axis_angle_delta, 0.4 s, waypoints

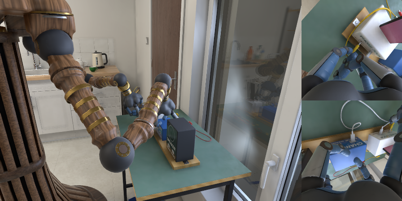R 564 -287 900, 25 30 -92, 90 27 34, 23, tips 0 -20 161, 146 0 157, 0 23 162, -145 0 158. L 574 -60 856, 41 -16 -90, 83 -33 44, 0, tips 0 -32 117, 11 2 179, 0 6 154, -9 2 178. Base. Camera -67 -1021 1369, 57 75 -33, 80 -60 0

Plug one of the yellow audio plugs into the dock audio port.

right position: 0.1 0.0 -0.8; rotation: 0.42 -0.81 0.40 0.7; gripper: 4.6; thumb: 0.0 -2.3 1.4; index: 0.0 0.0 0.0; middle: 0.0 0.1 0.0; ring: 0.0 0.0 0.0
left position: 0.5 -0.2 0.0; rotation: -0.23 -0.95 -0.22 0.1; thumb: 0.0 -0.2 0.2; index: -1.3 0.1 -0.8; middle: -0.1 0.9 -0.7; ring: 1.3 -0.1 -0.8
base: 0.0 0.0 0.0
